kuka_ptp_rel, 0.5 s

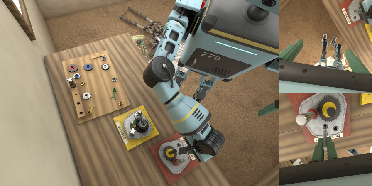R joints 108 7 -104 73 -88 75 107, 527 -2 893, 0 0 -100, -66 -75 0, 9. L joints 119 40 -66 113 110 -114 79, 394 178 1181, 0 0 -100, 0 -100 0, 110. Torso joints 460. Base. Camera 724 -252 1624, -47 -9 -88, -34 93 9

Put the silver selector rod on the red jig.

R: PTP_REL {A1 -1.44, A2 0.07, A3 -0.53, A4 -1.83, A5 -0.68, A6 -1.05, A7 -1.64}
R: GRIP(0.0)
